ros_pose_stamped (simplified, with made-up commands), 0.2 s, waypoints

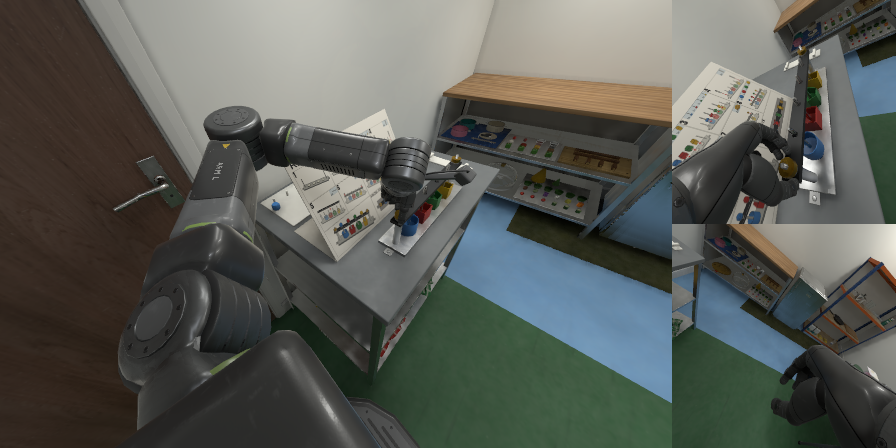R 474 -370 323, 0 0 -100, 100 0 0, 12, tips 14 28 125, 15 66 126, 6 43 74, -10 41 66, -22 39 60. L 477 305 126, 0 -1 -100, -78 -62 0, 35, tips 15 -22 125, 24 -72 125, 6 -72 125, -10 -40 65, -21 -39 59. Base. Head 50 41. Camera 96 65 521, 42 58 -70, 76 -64 -8
right_pose: {position: {x: 0.4739, y: -0.3701, z: 0.3233}, orientation: {x: 0.707, y: 0.707, z: 0.002, w: 0.001}}
right_gripper: {position: 0.0116}
right_thumb: {thumb_x: 0.0144, thumb_y: 0.0280, thumb_z: 0.1248}
right_index: {index_x: 0.0149, index_y: 0.0659, index_z: 0.1256}
right_middle: {middle_x: 0.0064, middle_y: 0.0433, middle_z: 0.0743}
right_ring: {ring_x: -0.0098, ring_y: 0.0406, ring_z: 0.0660}
right_little: {little_x: -0.0215, little_y: 0.0393, little_z: 0.0598}
left_pose: {position: {x: 0.4769, y: 0.3050, z: 0.1262}, orientation: {x: 0.901, y: -0.434, z: 0.004, w: 0.003}}
left_gripper: {position: 0.0351}
left_thumb: {thumb_x: 0.0153, thumb_y: -0.0215, thumb_z: 0.1246}
left_index: {index_x: 0.0242, index_y: -0.0715, index_z: 0.1253}
left_middle: {middle_x: 0.0062, middle_y: -0.0717, middle_z: 0.1249}
left_ring: {ring_x: -0.0098, ring_y: -0.0402, ring_z: 0.0648}
left_little: {little_x: -0.0212, little_y: -0.0390, little_z: 0.0588}
base: {forward: 0.0000, left: 0.0000, turn_left: 0.000}
head: {pan: 0.874, tilt: 0.712}

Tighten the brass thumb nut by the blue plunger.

right_pose: {position: {x: 0.4738, y: -0.3704, z: 0.3231}, orientation: {x: 0.707, y: 0.707, z: 0.002, w: 0.001}}
right_gripper: {position: 0.0117}
right_thumb: {thumb_x: 0.0145, thumb_y: 0.0279, thumb_z: 0.1248}
right_index: {index_x: 0.0148, index_y: 0.0657, index_z: 0.1256}
right_middle: {middle_x: 0.0063, middle_y: 0.0433, middle_z: 0.0741}
right_little: {little_x: -0.0210, little_y: 0.0391, little_z: 0.0591}
left_pose: {position: {x: 0.4770, y: 0.3052, z: 0.1267}, orientation: {x: 0.999, y: -0.035, z: 0.001, w: 0.000}}
left_gripper: {position: 0.0341}
left_thumb: {thumb_x: 0.0152, thumb_y: -0.0216, thumb_z: 0.1246}
left_index: {index_x: 0.0241, index_y: -0.0711, index_z: 0.1253}
left_middle: {middle_x: 0.0061, middle_y: -0.0712, middle_z: 0.1256}
left_ring: {ring_x: -0.0100, ring_y: -0.0403, ring_z: 0.0649}
left_little: {little_x: -0.0207, little_y: -0.0389, little_z: 0.0591}
base: {forward: 0.0002, left: -0.0002, turn_left: 0.000}
head: {pan: 0.872, tilt: 0.712}
